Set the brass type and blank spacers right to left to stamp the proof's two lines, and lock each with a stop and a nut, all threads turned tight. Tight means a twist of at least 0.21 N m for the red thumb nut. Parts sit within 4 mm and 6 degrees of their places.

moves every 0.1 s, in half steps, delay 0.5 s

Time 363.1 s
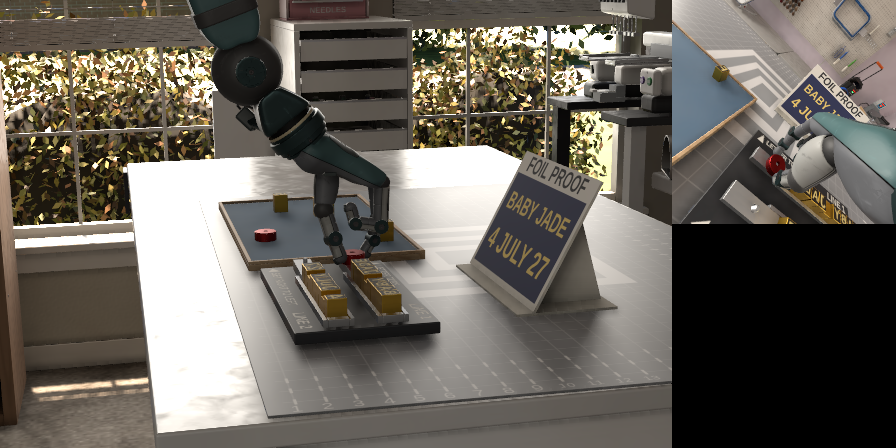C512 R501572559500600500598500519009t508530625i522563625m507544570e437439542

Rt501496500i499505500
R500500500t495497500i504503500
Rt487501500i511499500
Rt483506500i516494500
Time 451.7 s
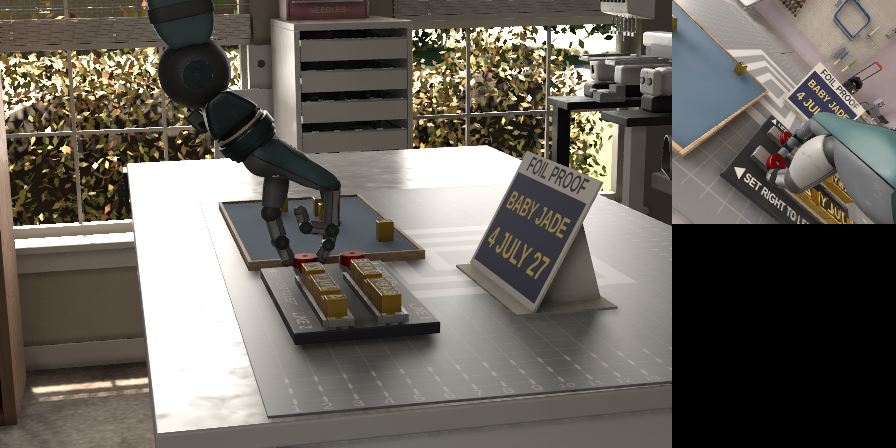C512 R488572556500600500598500520013t516528624i515568625m507543570e436434542

Rt490509500i509492500
Rt501511500i501490499
Rt509513499i494487497
Rt511514498i492486496
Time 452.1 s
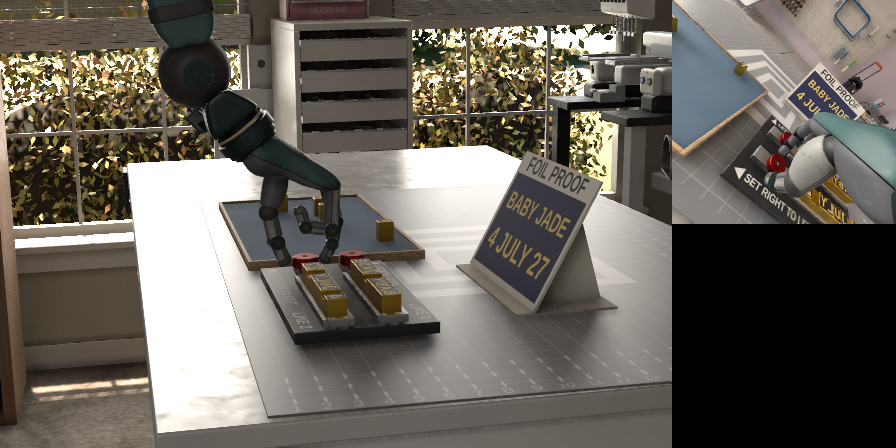C512 R488572556500600500598500520017t511525624i520571626m507543570e436434542

Rt512508499i494491497
R500500500i494491497
Rt513508498i494491496
Rt513509497i493491496
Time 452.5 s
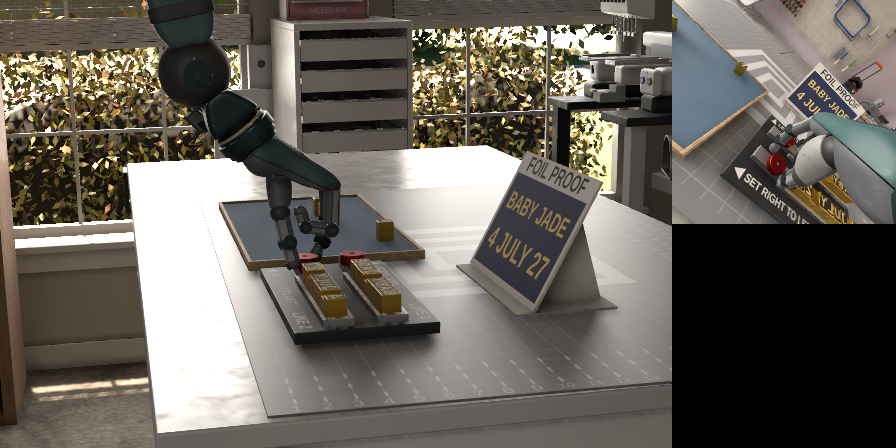C512 R488572556500600500598500520002t500535625i531560625m507543570e436434542

Rt513510496i493490495
Rt513512496i493489496
Rt512513496i494488496
Rt511514495i496487496
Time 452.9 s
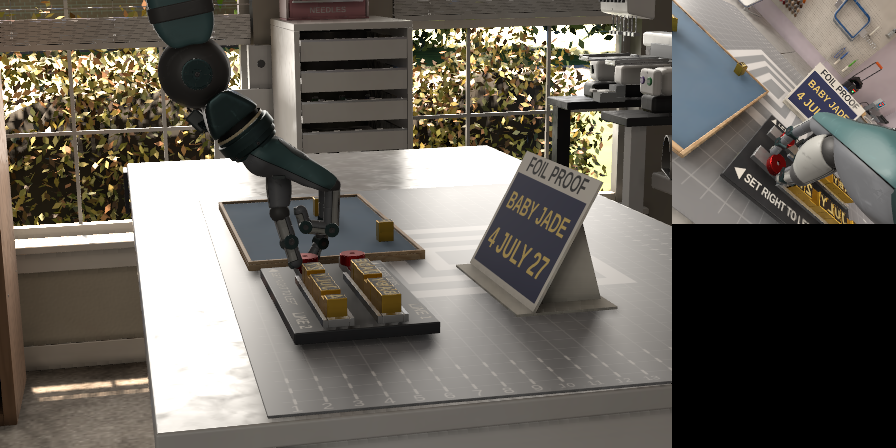C512 R488572556500600500598500520004t504534625i527561626m507543570e436435542

Rt509515495
Rt503498499i498502500
Rt501496500i498505500
Rt500496500i500505500
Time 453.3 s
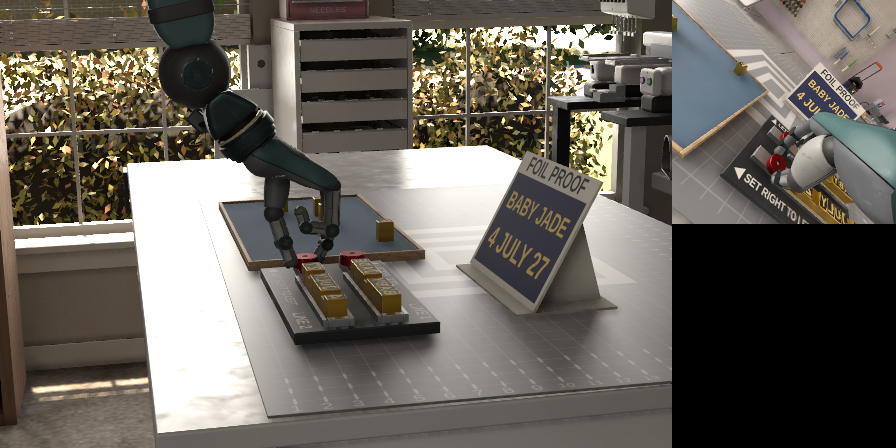C512 R488572556500600500598500520010t512530625i519565626m507543570e436435542

Rt494498500i506503500
Rt487501500i513498500
Rt483506500i516494500
Rt487509500i512492500
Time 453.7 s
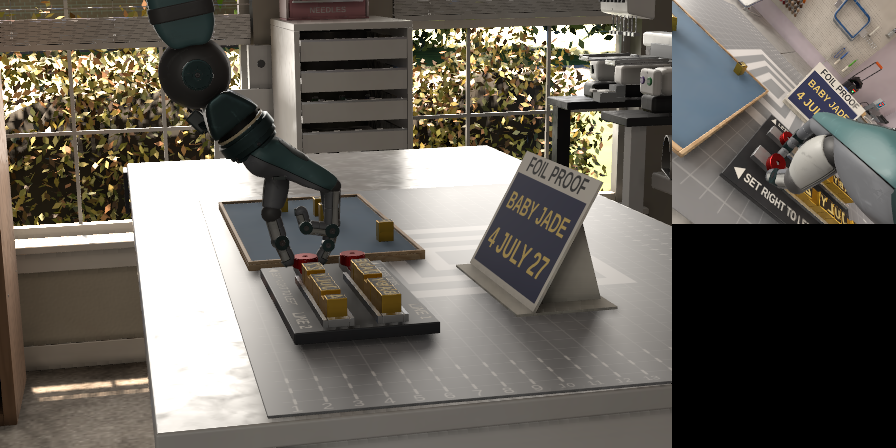C512 R488572556500600500598500520013t517528624i515567626m507543570e436435542

Rt496510499i504491499
Rt506512499i496488498
Rt511514498i492486496
Rt512508499i493490497
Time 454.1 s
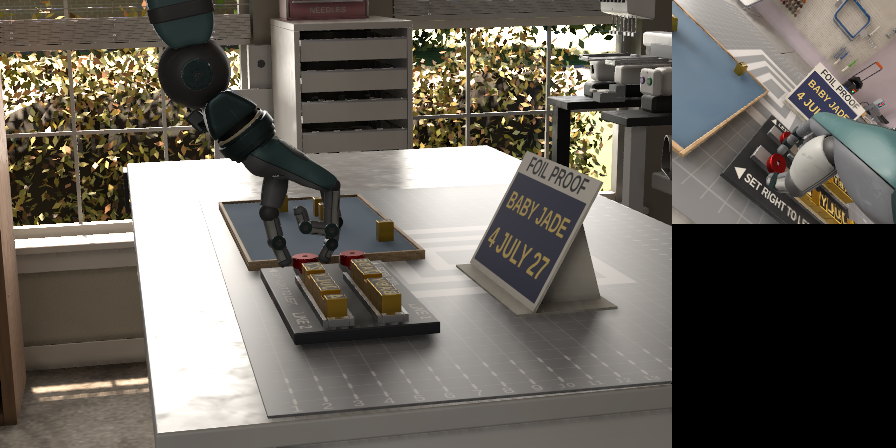C512 R488572556500600500598500520016t508526625i524570626m507543570e436435542

Ri494491497
Rt512508498i494491496
Rt512509498i493491496
Rt513510497i493490496
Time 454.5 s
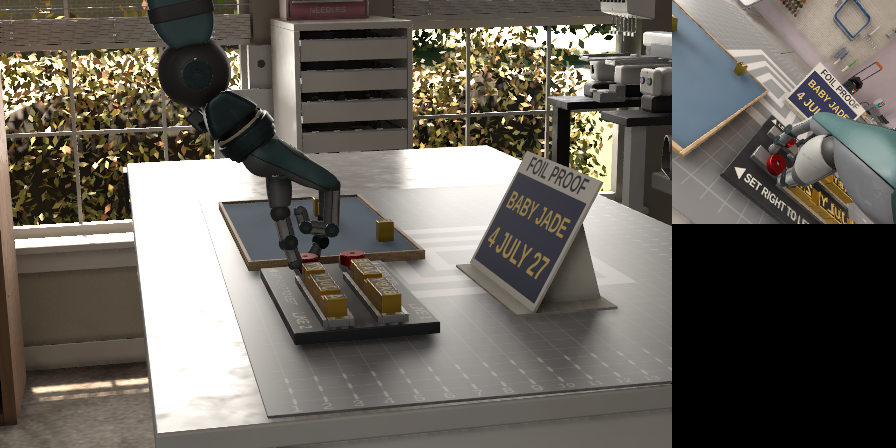C512 R488572556500600500598500520000t501536624i530559625m507543570e436435542

Rt513511496i493490496
Rt513512495i494488495
Rt512514495i495487495
Ri497486496
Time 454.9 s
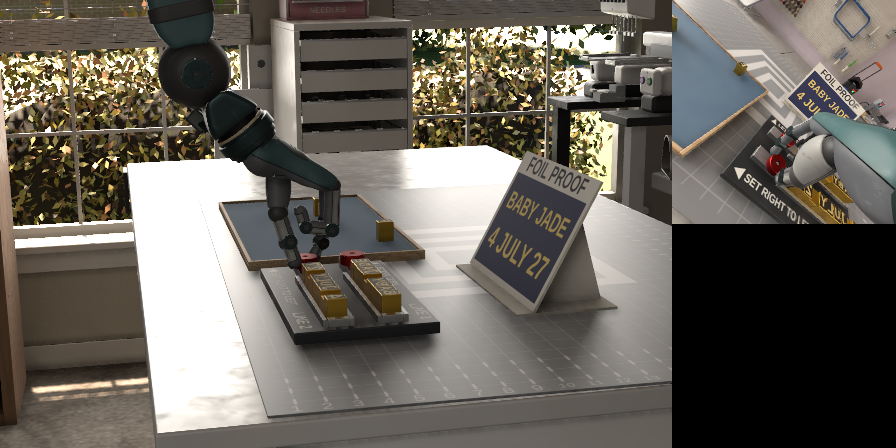C512 R488572556500600500598500520004t504534624i527561625m507543570e436435542

Rt504499500i497501500
Rt503497500i498504500
Rt502495500i499505500
Rt497497500i503503500
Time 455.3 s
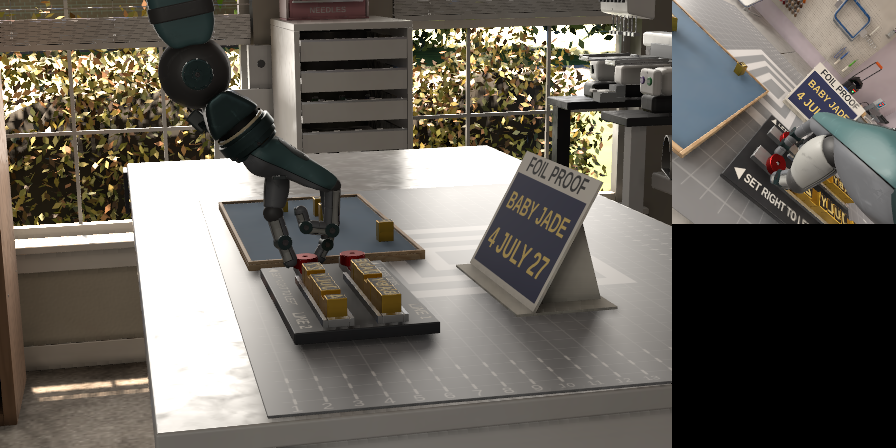C512 R488572556500600500598500520010t512530624i519565626m507543570e436435542

Rt489500500i509500500
Rt484505500i515495500
Rt484508500i514493500
Rt492509499i508492499
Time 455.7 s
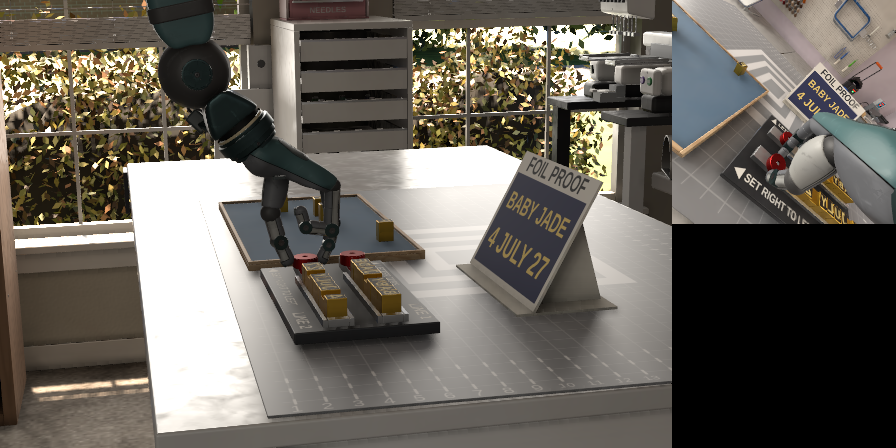C512 R488572556500600500598500520015t517526624i515569626m507543570e436435542

Rt502511499i499490498
Rt510514499i493486497
Rt511513498i493487496
Rt512508499i494491497
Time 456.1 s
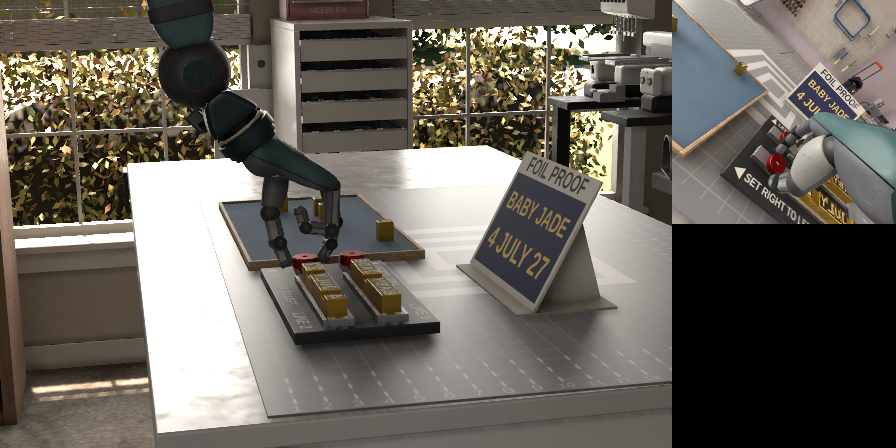C512 R488572556500600500598500520013t504527625i527568626m507543570e436435542

hold
Rt513507498i493491496
Rt513509497i493491496
Rt514510496i493490495
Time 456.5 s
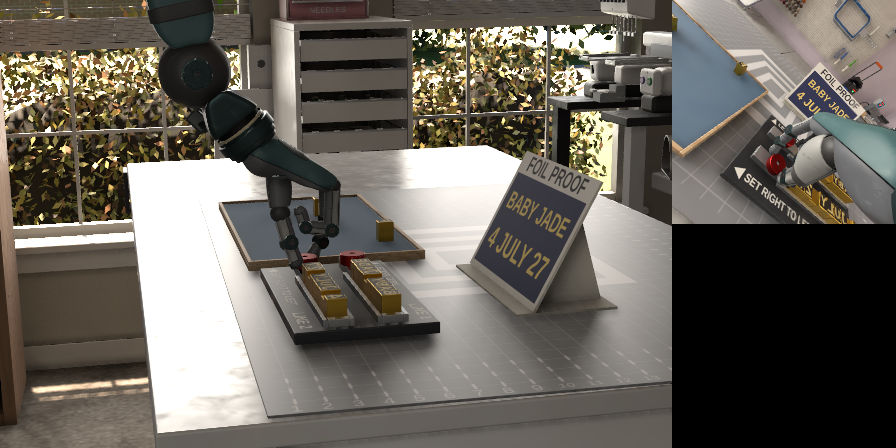C512 R488572556500600500598500520000t501536624i530560625m507543570e436434542

Rt513512496i493489496
Rt513513496i494488496
Ri495487496
Rt511515495
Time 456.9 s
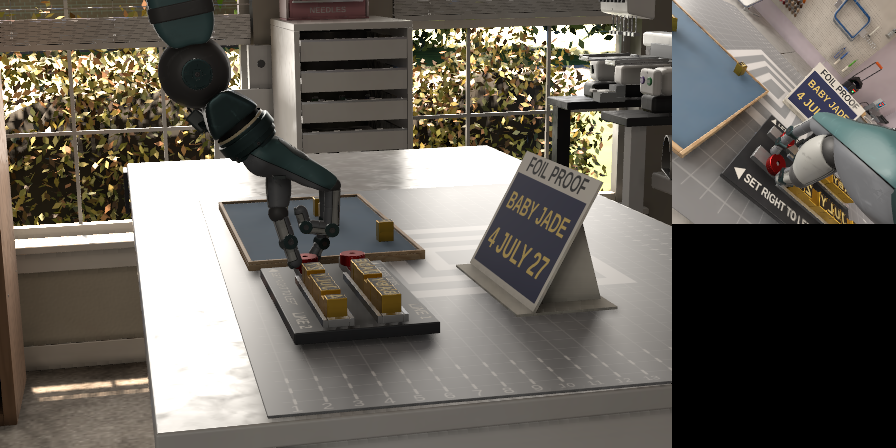C512 R488572556500600500598500520006t505533624i526563625m507543570e436435542

Rt506497500i498503500
Rt505495500i499506500
Rt502496500i501505500
Rt494498500i507502500
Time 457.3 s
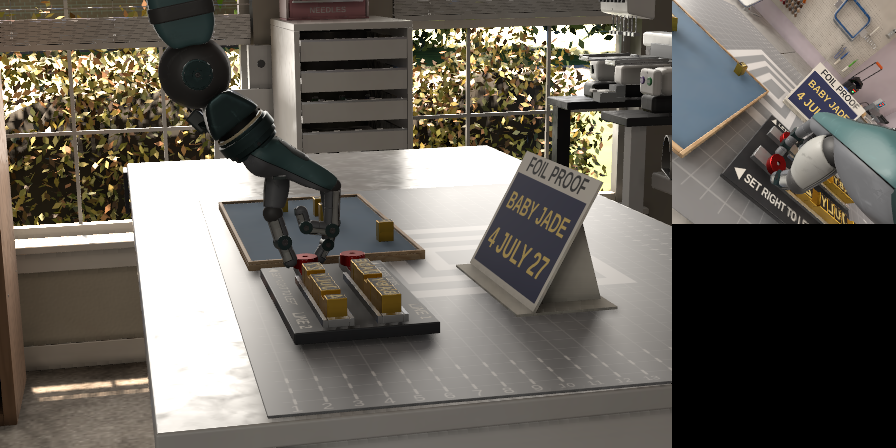C512 R488572556500600500598500520010t511530624i518565625m507543570e436435542

Rt486503500i513497500
Rt483507500i515493500
Rt488509500i511492500
Rt498510499i502491499
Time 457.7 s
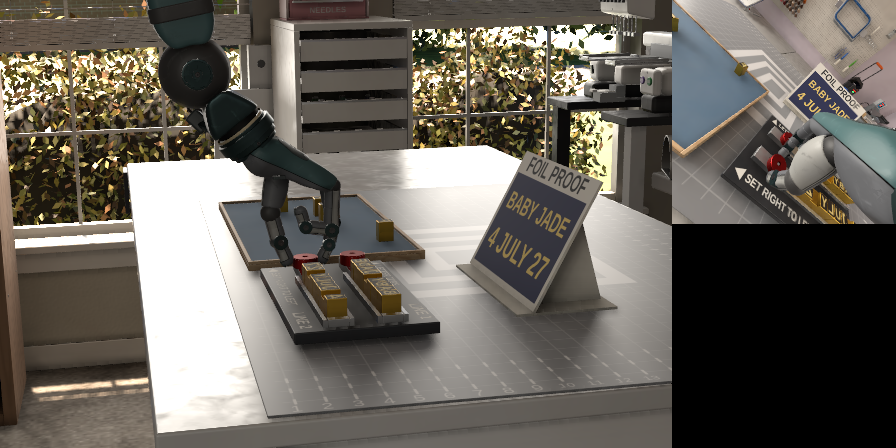C512 R488572556500600500598500520016t516526624i515570625m507543570e436435542

Rt507513498i495488497
Rt511514498i492486496
Rt512508499i494490497
R500500500t512508499i494490497
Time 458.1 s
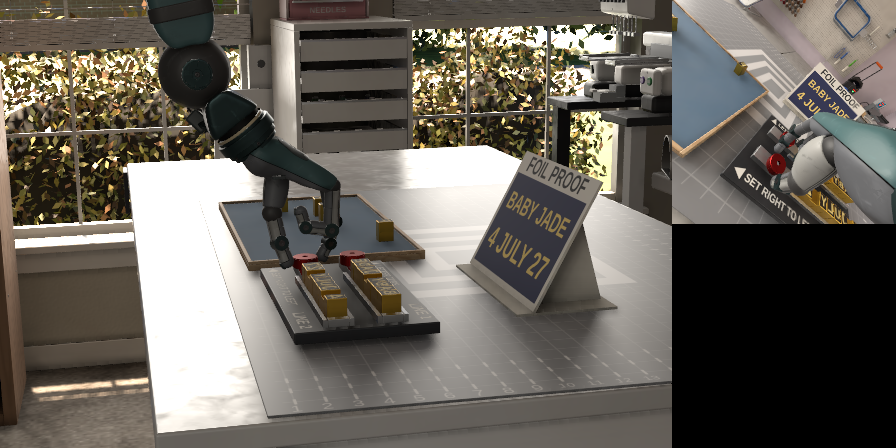C512 R488572556500600500598500520009t499530625i531565626m507543570e436435542

Rt512508498i494490496
Rt513509497i493490496
Rt514509497i493490496
Rt515510497i493490496
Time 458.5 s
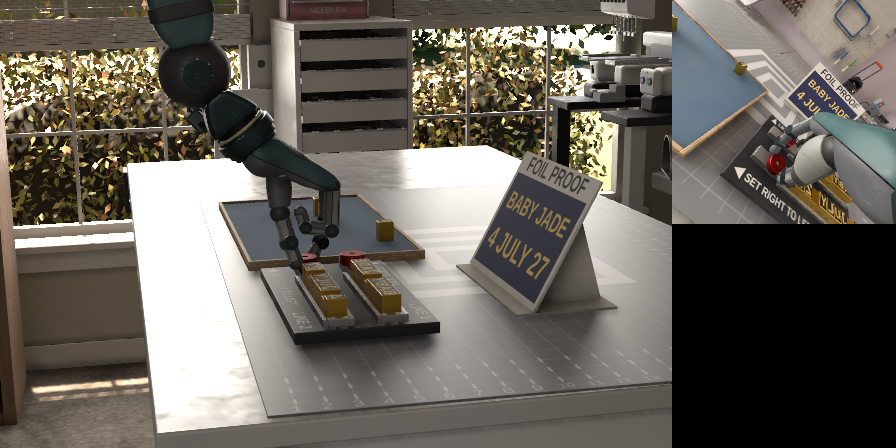C512 R488572556500600500598500520002t502535624i529561625m507543570e436435542

Rt515511497i493489496
Rt515513496
Rt515514496
Rt510512497i498489497
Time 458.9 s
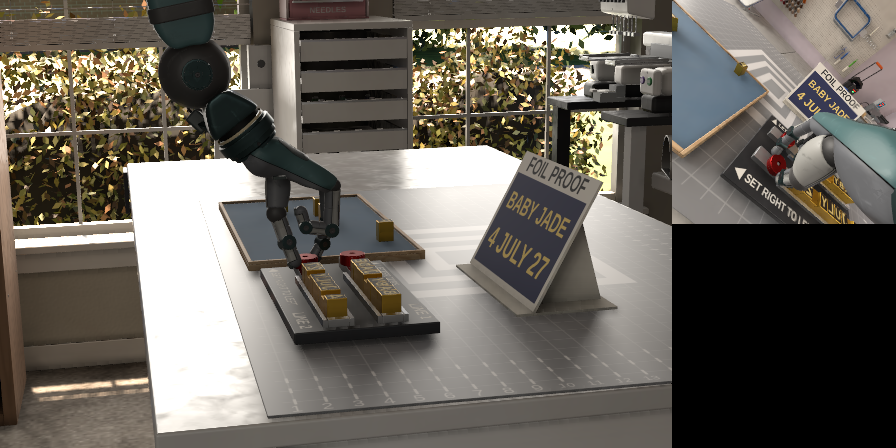C512 R488572556500600500598500520005t503533624i525562625m507543570e436435542

Rt510504499i498497499
Rt509496500i497505500
Rt509495500i498506499
hold
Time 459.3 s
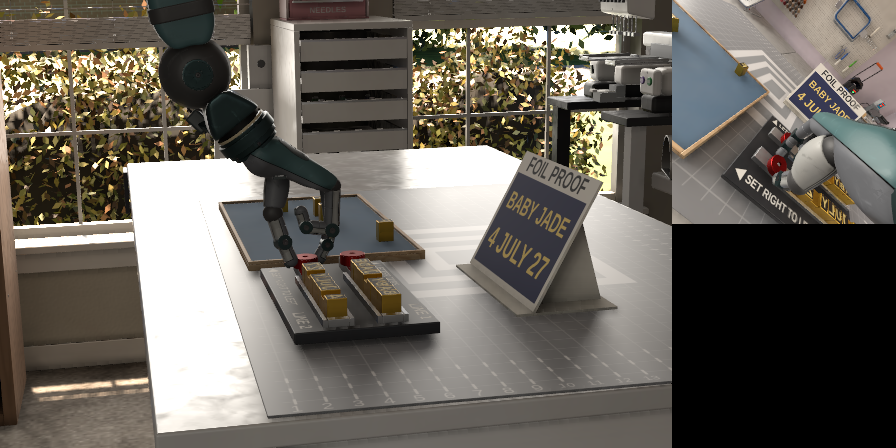C512 R488572557500600500598500520009t507530624i518565626m507543570e436435542

Rt500498500i500502500
Ri501501500
Rt499500500i500499500
Rm500500501
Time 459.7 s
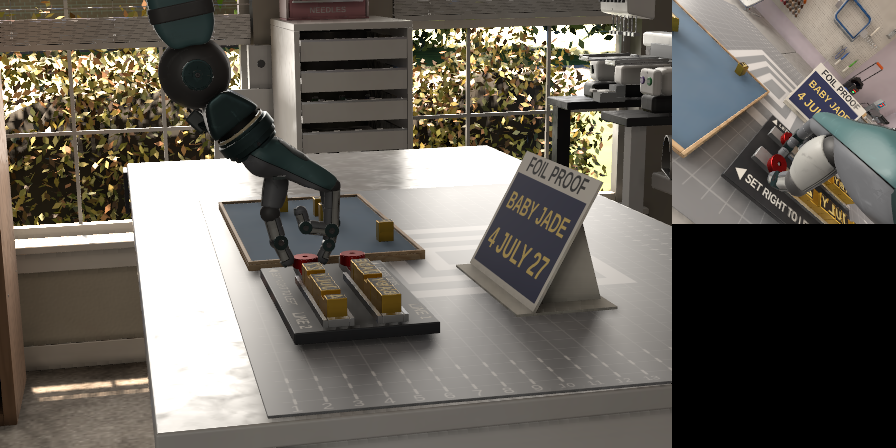C512 R488572556500600500598500520015t516526624i515569625m507543570e436435542

Rt500499500m500500504
Rt499499500m500499503
Rt499497500i500501500m500500502
Rm499501502
R498498501
hold
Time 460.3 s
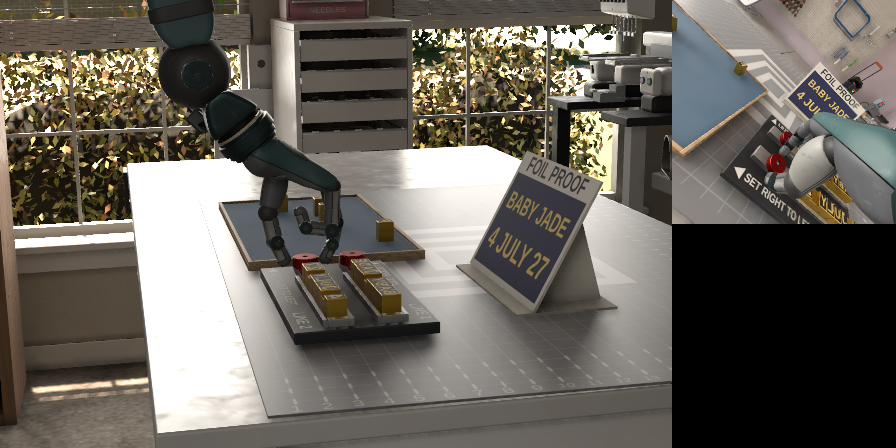C512 R488572556500600500598500520018t516524624i515571625m507543571e436435542

hold
hold
Rt500504500i500496500
hold
Ri500496500
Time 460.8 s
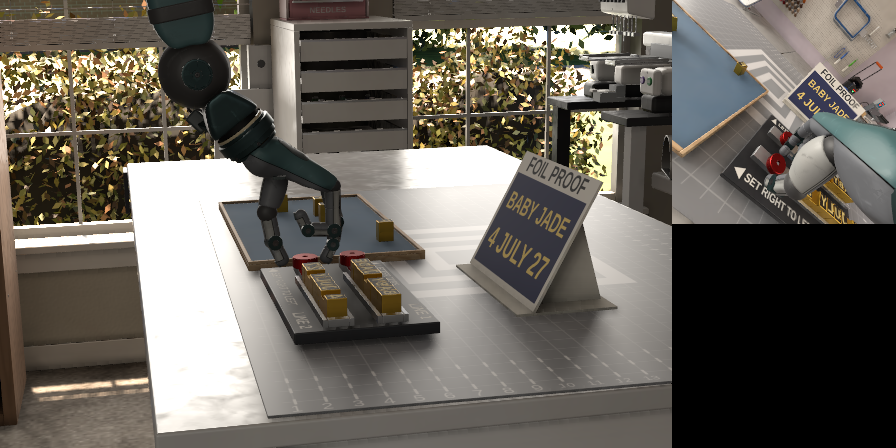C512 R488572556500600500598500520021t515522624i515572625m506544574e436434542

Rt500503500i500496500
Rt500503500i500496500
Ri500501500
R500500500t500503501i500501500
hold
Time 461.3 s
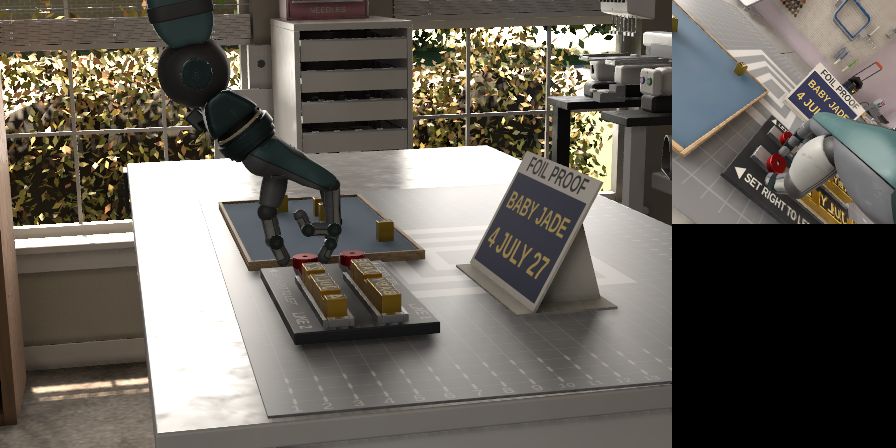C512 R488572556500600500598500520016t515525624i515569625m506544574e436434542

Rt500501500
Rt500504499i500495499m500500499
Rt501508497i501490498m500500497
Rt501512496i502487496
Ri502488497m500500497
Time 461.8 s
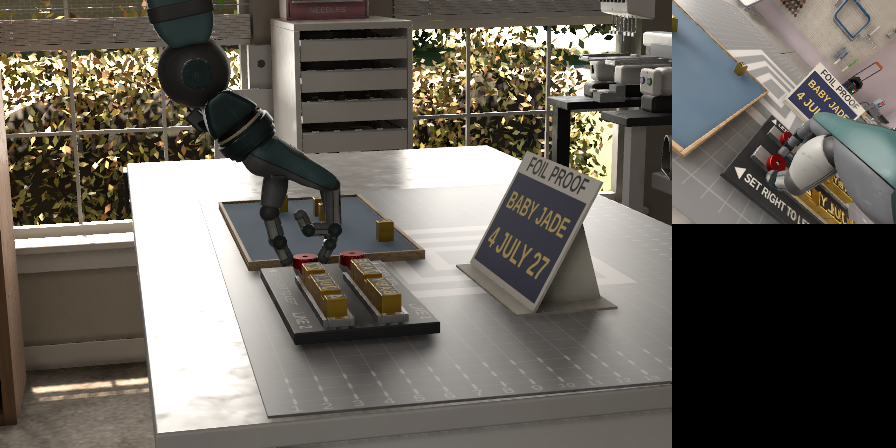C512 R488572556500600500598500520013t515528625i515569625m506544575e436434542

Rt500512497i501488497m500500497
Rt501512497m500500497
Rm500500497
Rm500500497
hold
Rm500500497
hold
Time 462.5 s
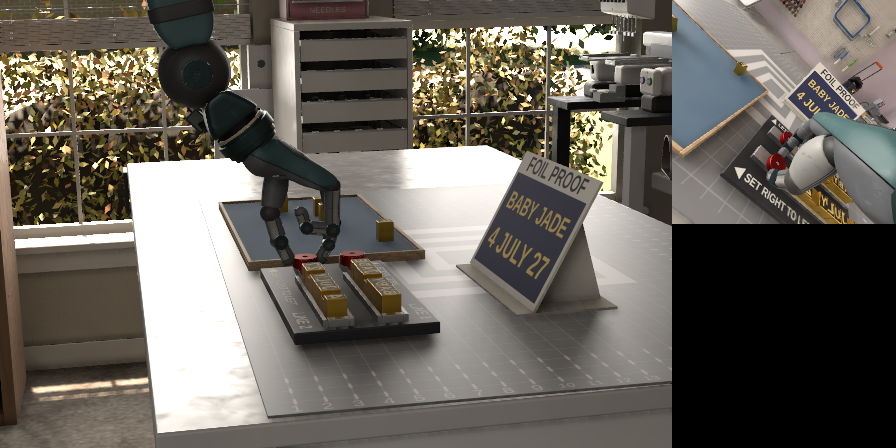C512 R488572556500600500598500520011t516529624i515566625m506544570e436435542

Rm500500497
hold
hold
Rm500500501
Rt500499500i500501500m500500503
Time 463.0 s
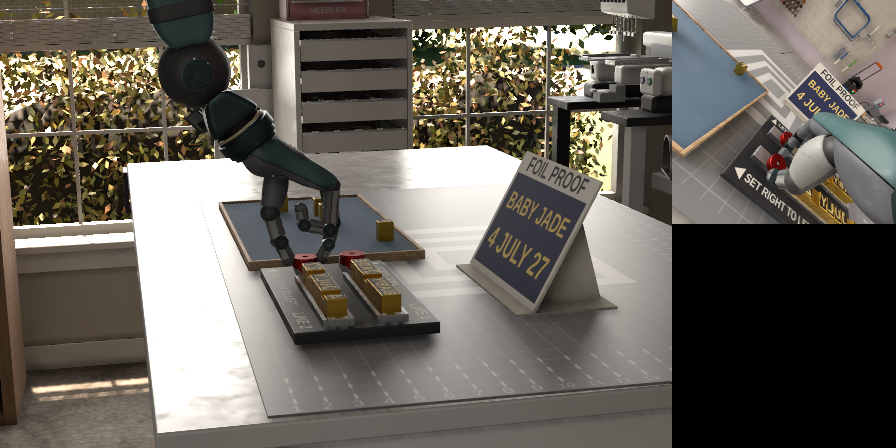C512 R488572556500600500598500520011t516529624i515566625m506544566e436434542

Rt500495500i501505500
Rt495496500i504504500m500500503
Rt489500500i510500500m500500503
Rt485505500i514495500
Rt487507500i513493500m500500502
Rt495509500i506492500
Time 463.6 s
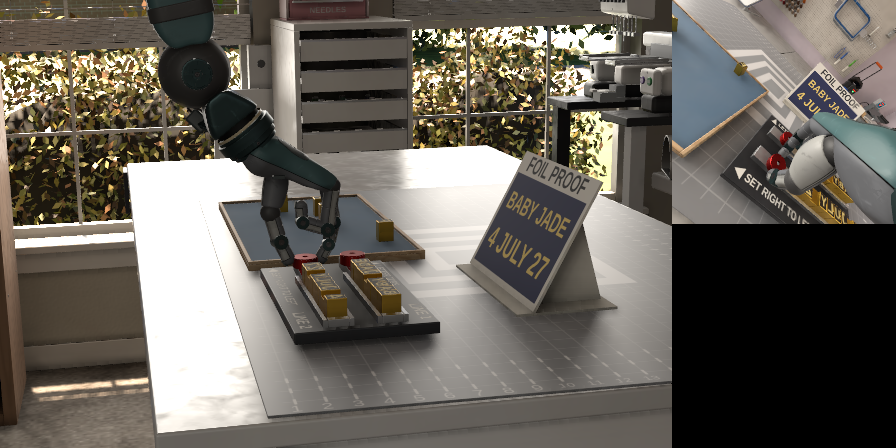C512 R488572556500600500598500520013t515528624i515568625m506544565e436434542

Rt504512499i498489498m500500501
Rt510514498i493486496m500500501
Rt512509499i493490497
Rt512508499m500500501
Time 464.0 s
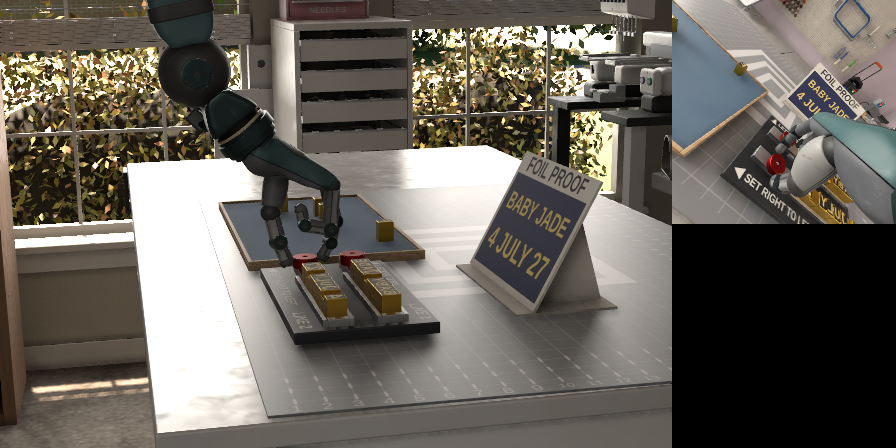C512 R488572556500600500598500520013t503528624i528567625m506544569e436434542

hold
Rt513509498i494491496
Rt514509497i493491495
Rt515510497i493490496
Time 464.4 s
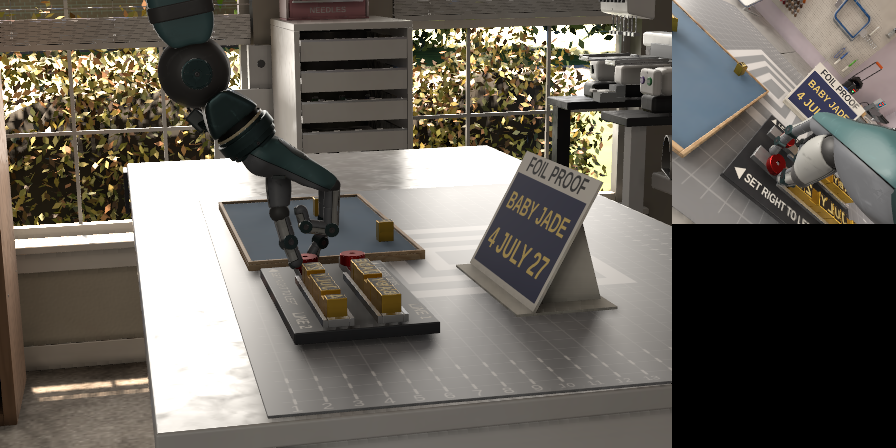C512 R488572556500600500598500520002t501536624i528560625m506544570e436434542

Rt515511496i494490496
Ri494489496
Rt514514496
Rt508499500i495502500
Rt507497500i497504500m500500501
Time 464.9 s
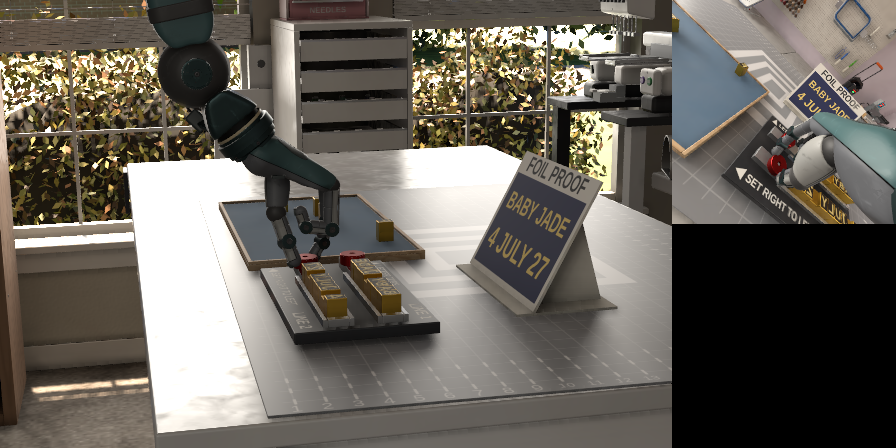C512 R487572557500600500598500520006t504532624i524562625m506544571e436434542

Rt507496500i498506500
Rt500497500i502503500
Rt492499500i508501500
Rt486504500i513496500
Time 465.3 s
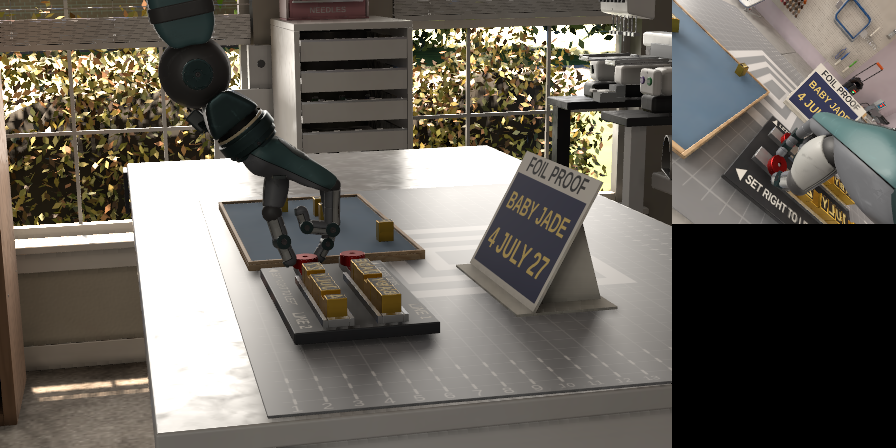C512 R488572557500600500598500520010t509529624i517565625m506544571e436435542

Rt485507500i514493500
Rt491509500i508492500
Rt501511499i501490498
Rt509514499i494487497
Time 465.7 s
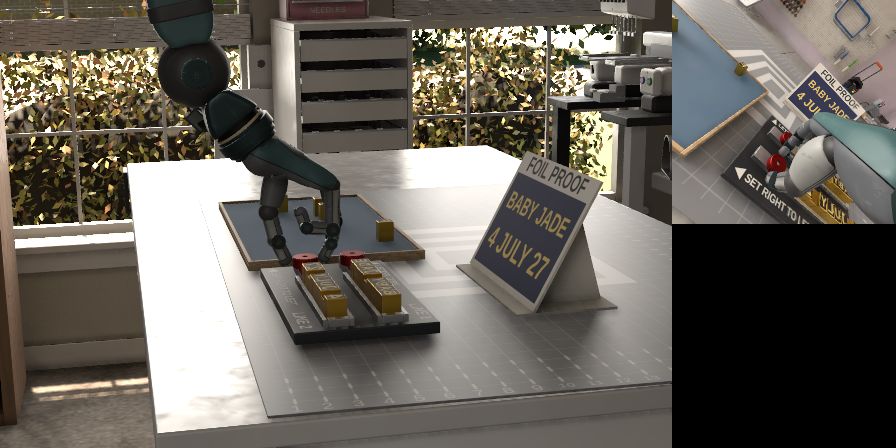C512 R488572556500600500598500520017t514525624i517571625m506544571e436434542

Rt511513498i493487496
Rt512508499i494490497
Ri495491497
Rt512508499i494491497
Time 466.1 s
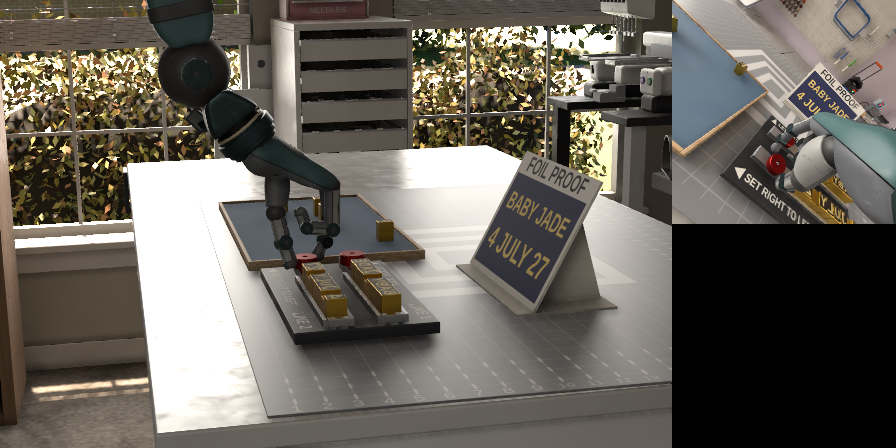C512 R488572556500600500598500520004t499534624i531562625m506544571e436434542

Ri494491496
Rt513509498
Rt514509498i495491496
hold
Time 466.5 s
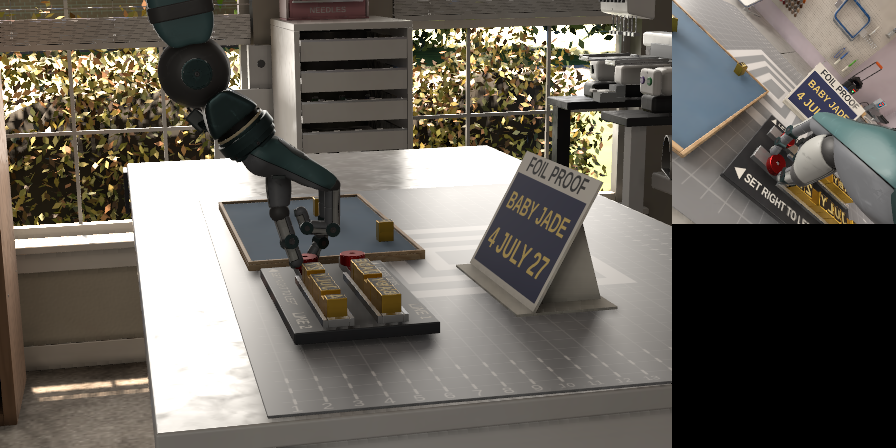C512 R488572556500600500598500520002t501535624i528560625m506544571e436434542

Rt515510498
Ri496490497
Rt507510497i497492497
Rt503502499i499500499
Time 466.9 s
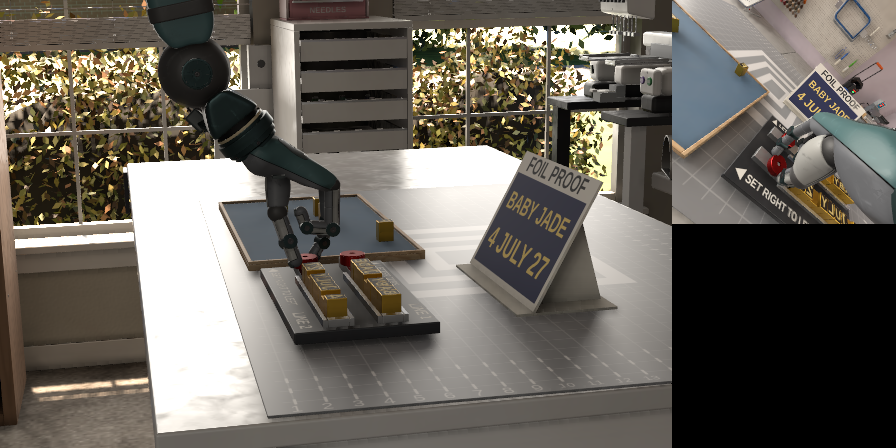C512 R488572557500600500598500520003t501535623i526561625m506544571e436435542

Rt500496500i501506500
Rt501495500
Rt504495500i498505500
Rt507496500i494503500
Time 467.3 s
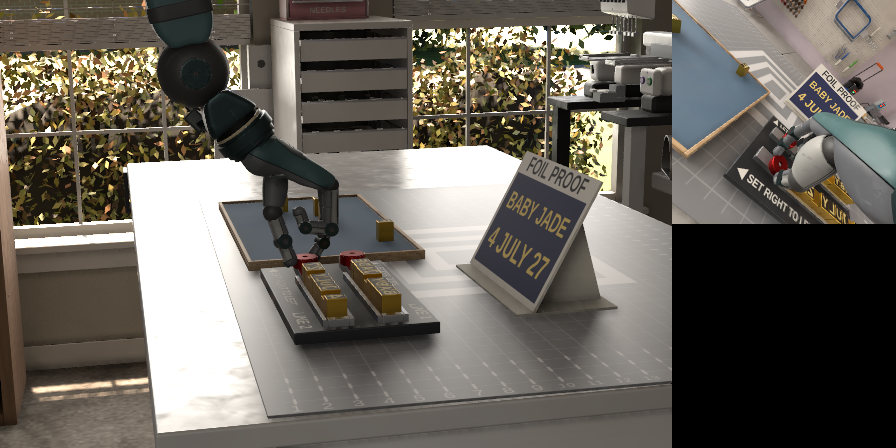C512 R487572557500600500598500520007t505532624i524563625m506544571e436434542

Rt509498500i492502500
Rt499500500i501500500
Rt499500500i501499500m500500501
Rt502499500i498499500m500500503
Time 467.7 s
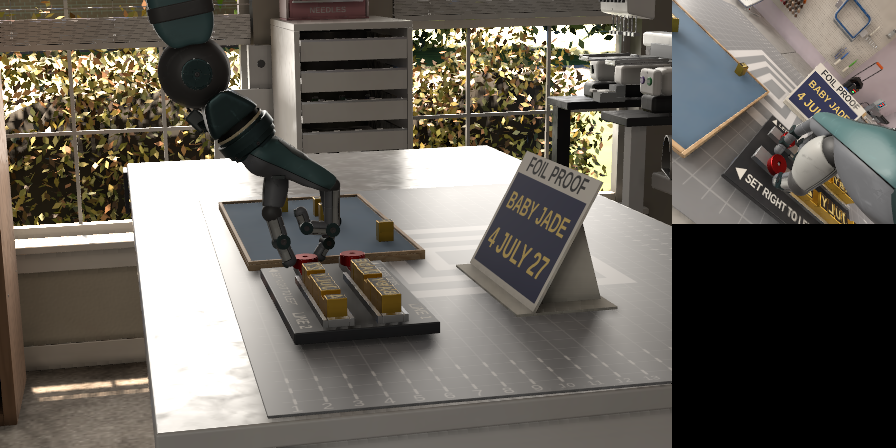C512 R488572556500600500598500520013t506528624i524568625m506544571e436434542

Rt505498501i495500501
Rt504497501i497502501
Ri498502500
R499498498
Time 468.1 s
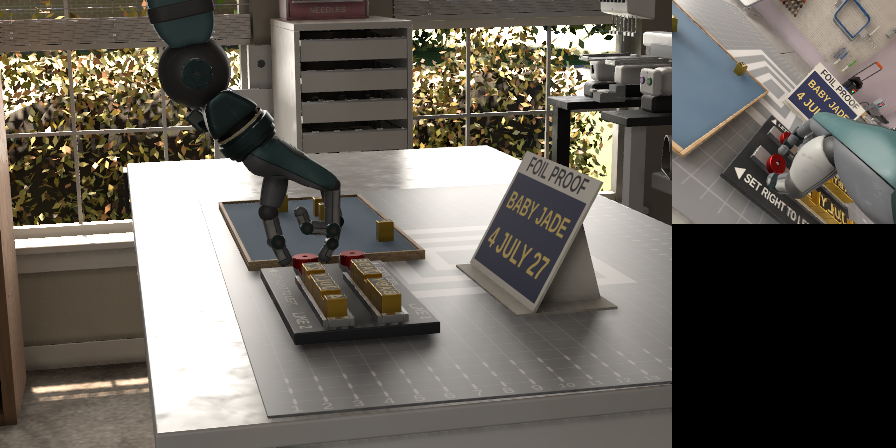C512 R488572556500600500598500520017t511525624i520570625m506544571e436434542

hold
hold
hold
Rt500507500i500495500
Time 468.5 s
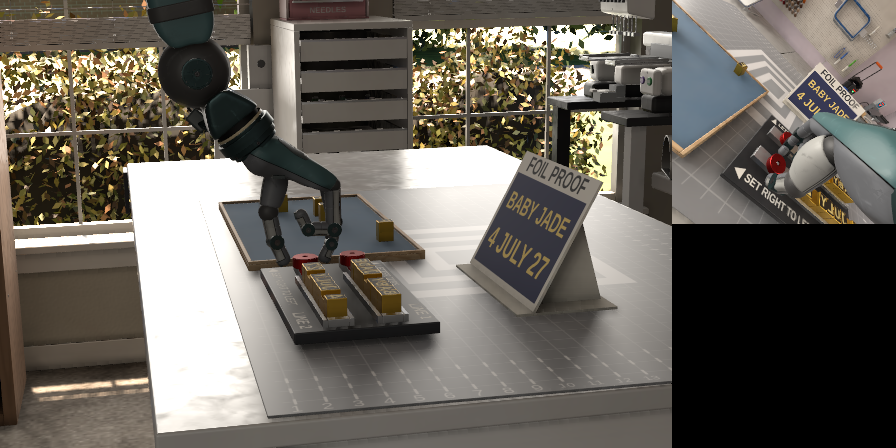C512 R488572556500600500598500520020t515522625i516572626m506544574e436434542

hold
Rt500506500i500495500
Rt500506500i500495500
Rt500502499i500497499
Rt500507498i501493498m500500498
Rt501512496i502488497m500500497
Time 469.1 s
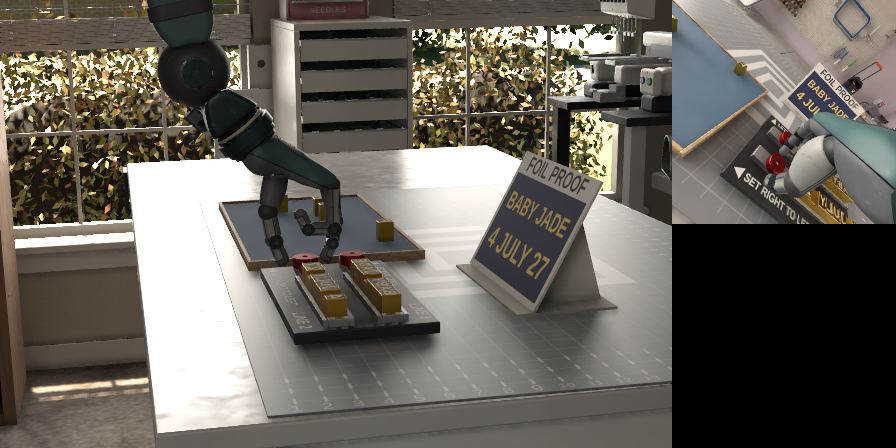C512 R488572556500600500598500520015t515527625i515569625m506544574e436434542

R500500500t501513496i502487497m500500497
Rt501513496m500500497
Rm500500497
Ri501487496m500500497
Rm500500497
hold
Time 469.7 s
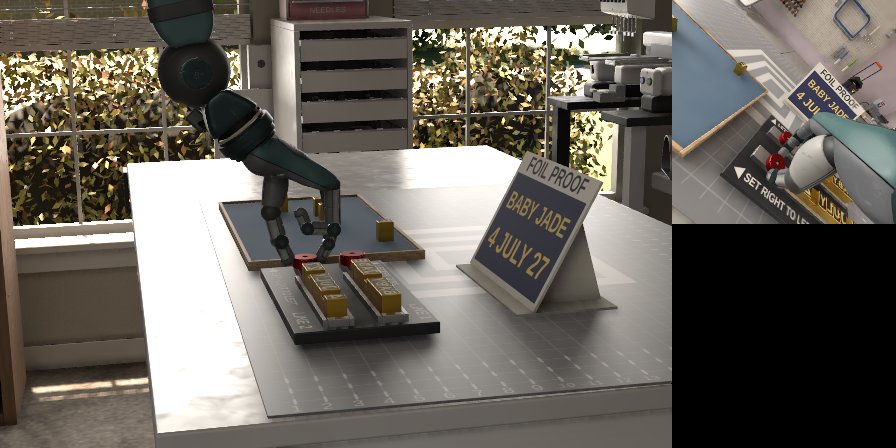C512 R488572556500600500598500520011t516530624i516567625m506544571e436434542

Rm500500497
hold
Rm500500497
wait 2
Rm500501499
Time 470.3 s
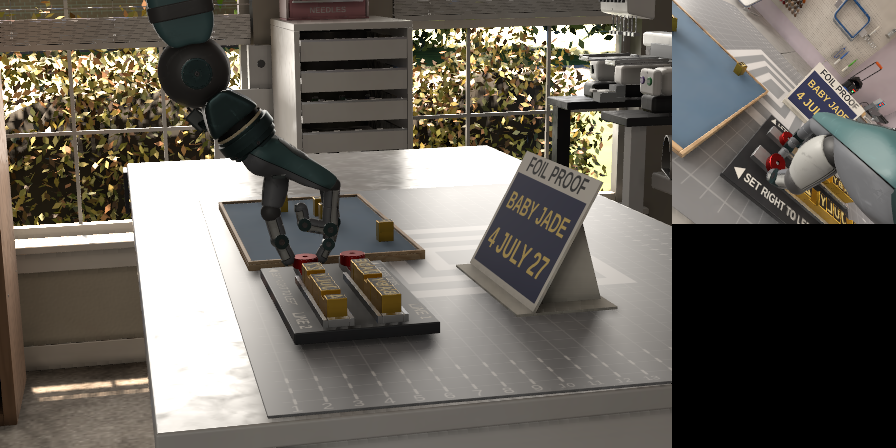C512 R488572556500600500598500520011t516530624i515566625m506544566e436434542

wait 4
Rt501509498i502491498m500500501
Rt500497500i500503500m500500502
Rt499495500i501505500m500500503
Rt494497500i505503500
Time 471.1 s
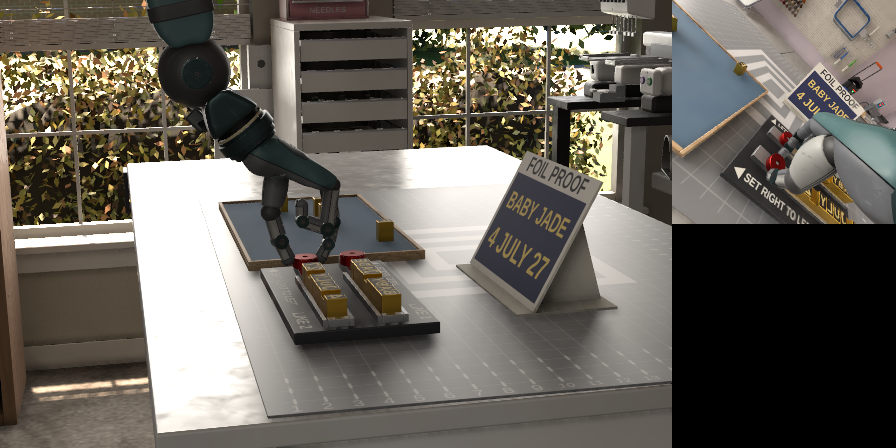C512 R488572556500600500598500520011t516529624i515566625m506545563e436434542

Rt488501500i511499500m500500502
Rt485506500i514494500m500500502
Rt488508500i511493500
Rt497509500i504492499m500500502
Rt506512499i497489498
Rt511514498i493486496
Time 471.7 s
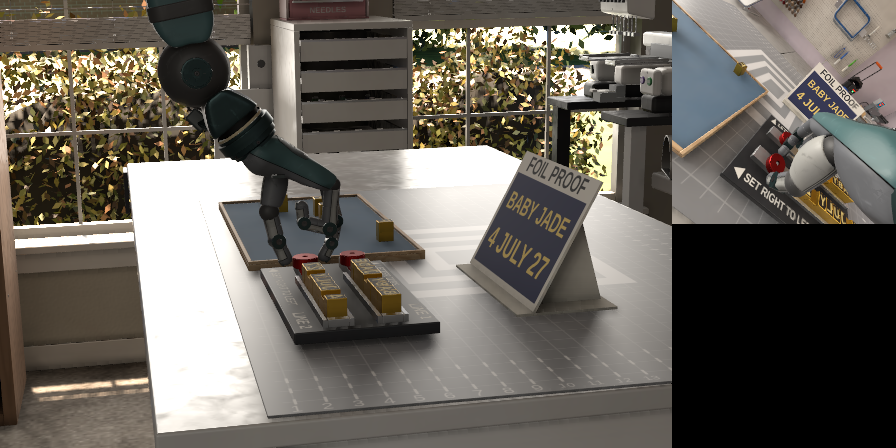C512 R488572556500600500598500520016t507527624i523569625m506545566e436434542

Rt512509499i494489497
Ri494490497m500500501
Rt512508498i494490496
Rt513508498i493490496
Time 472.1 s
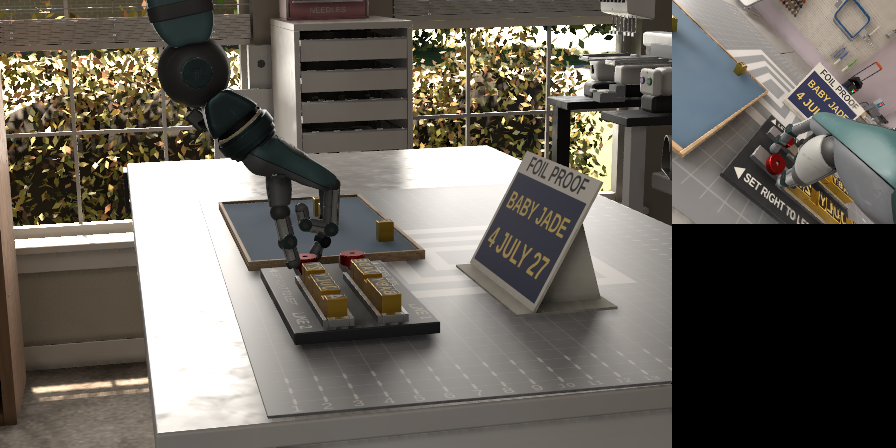C512 R488572556500600500598500520002t501536624i530561625m506545569e436434542

Rt514509497i493490495
Rt516510497i493490496
Ri494489496
Rt516511497i495488496
Rt516512497
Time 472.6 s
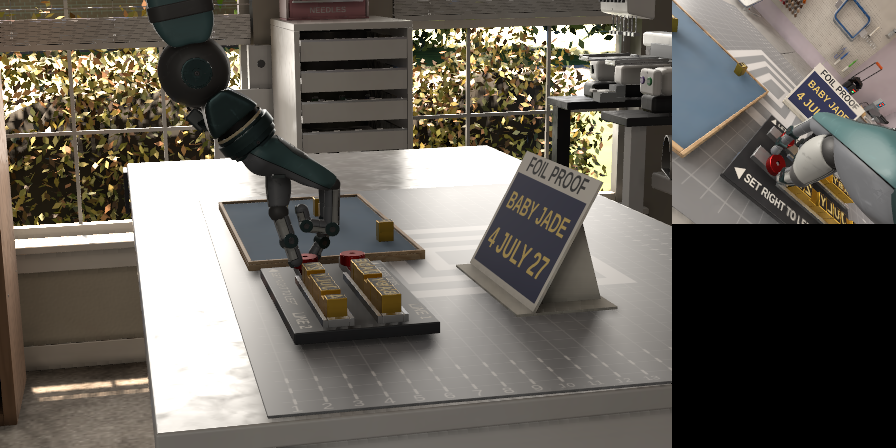C512 R488572556500600500598500520004t501535624i527562625m506545570e436434542

Rt513496501i496502500
Rt512493501i498505500
Rt511492501i499506500
Rt501496500i503503500
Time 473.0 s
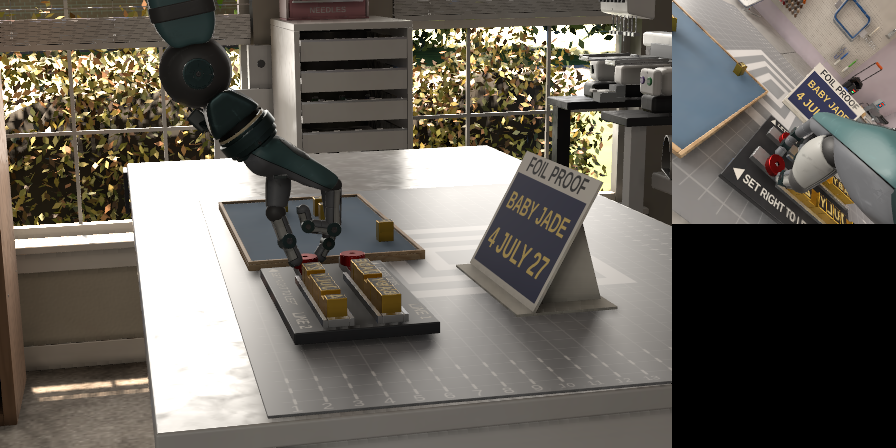C512 R488572556500600500598500520007t503533623i518565625m506545570e436434542

Rt491500500i509500500
Rt485504500i513496500
Rt486508500i513493500
Rt493509500i507492499
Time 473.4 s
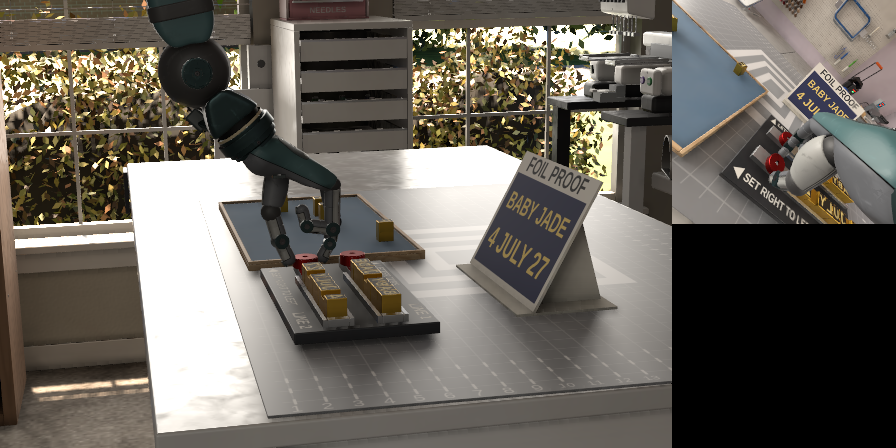C512 R488572556500600500598500520015t514527624i515569625m506545570e436434542

Rt502511499i499490498
Rt510514499i494487497
Rt511513498i493487496
Rt511508499i494490497
